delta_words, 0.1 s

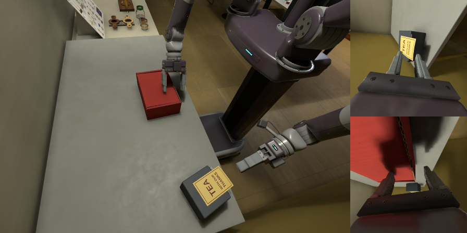R 40 525 529, 5 81 -58, 95 14 28, 79. L 261 498 166, -81 47 -35, 43 88 18, 34. Base. Camera 615, 7 81 58, 100 -9 0

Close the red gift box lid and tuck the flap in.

R left 1 up 14 away 1 tipaway 0 close 1 L right 1 near 1 tipaway 0 B500500500
